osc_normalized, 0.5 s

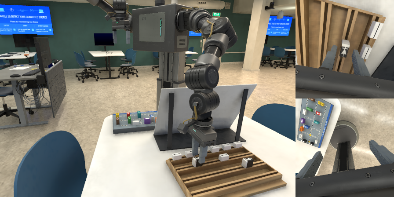R 300 -99 455, 0 0 -100, 0 -100 0, 110. L 532 567 74, 0 0 -100, -53 -85 0, 36. Base. Camera 1064 794 479, -71 -63 -32, -66 75 0

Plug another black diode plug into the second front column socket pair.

[0.000, 0.000, 0.000, 0.000, 0.000, 0.000, -1.00, 0.004, -0.002, -0.108, 0.000, 0.000, 0.000, 0.35, 0.000, 0.000, 0.000]
